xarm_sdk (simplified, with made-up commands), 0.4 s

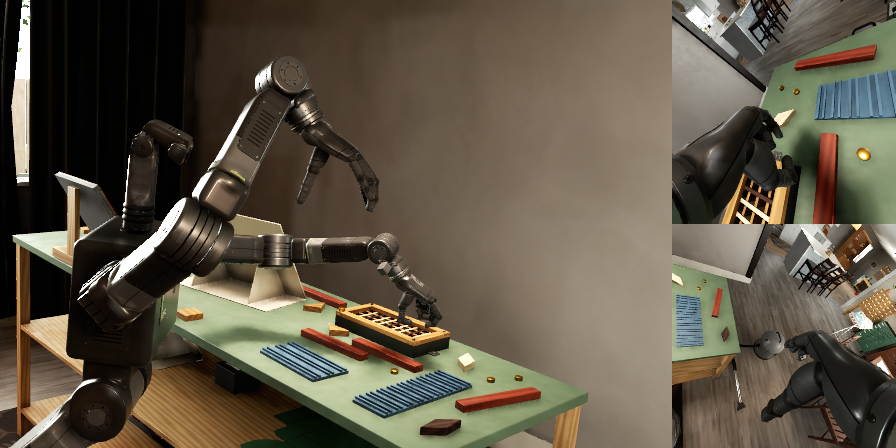R 423 -275 1361, 0 0 -100, 100 0 0, 96, tips 15 -12 123, 21 106 124, 4 106 125, -13 107 122, -28 104 102. L 665 297 954, 2 0 -100, -98 21 -2, 18, tips 17 -24 106, 17 -70 108, 6 -43 74, -10 -41 66, -21 -39 59. Base. Camera 406 -1574 1572, 2 98 -19, 100 0 7
right.set_servo_cartesian([422.6, -274.6, 1361.4, -179.9, -0.2, 90.0])
right.set_gripper_position(850)
right.move_thumb(14.9, -12.1, 123.0)
right.move_index(21.1, 105.7, 124.2)
right.move_middle(3.9, 106.3, 125.3)
right.move_ring(-12.5, 106.7, 121.6)
right.move_little(-28.2, 104.4, 102.2)
left.set_servo_cartesian([665.3, 296.6, 953.6, -178.6, 0.4, -102.4])
left.set_gripper_position(156)
left.move_thumb(16.9, -23.9, 106.4)
left.move_index(16.9, -69.8, 107.8)
left.move_middle(6.1, -43.2, 73.9)
left.move_ring(-10.0, -40.5, 66.2)
left.move_little(-21.4, -39.2, 59.3)
base.move(0.0, 0.0, 0.0)

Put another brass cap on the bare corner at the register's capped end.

right.set_servo_cartesian([422.9, -273.4, 1361.4, -179.8, -0.1, 90.0])
right.move_thumb(14.9, -12.0, 123.1)
left.set_servo_cartesian([665.4, 297.8, 953.3, -178.5, 0.3, -102.3])
left.set_gripper_position(161)
left.move_thumb(17.0, -23.6, 106.4)
left.move_index(16.8, -69.9, 107.8)
left.move_middle(6.1, -43.2, 74.0)
left.move_ring(-10.1, -40.5, 66.0)
left.move_little(-20.7, -39.3, 58.9)
base.move(0.5, -0.1, -0.7)
